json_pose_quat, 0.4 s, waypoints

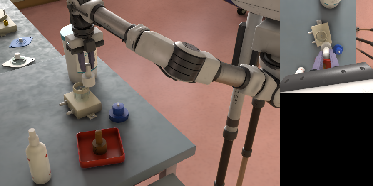R 527 -531 188, -2 0 -100, -94 34 1, 20. Camera 1265 249 845, -64 -49 -59, -61 79 0
{"arm": {"position": [0.527, -0.531, 0.188], "rotation": [0.008, 0.575, -0.818, -0.003], "gripper": 0.020}}

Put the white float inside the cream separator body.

{"arm": {"position": [0.527, -0.574, 0.175], "rotation": [0.007, 0.599, -0.801, 0.001], "gripper": 0.017}}
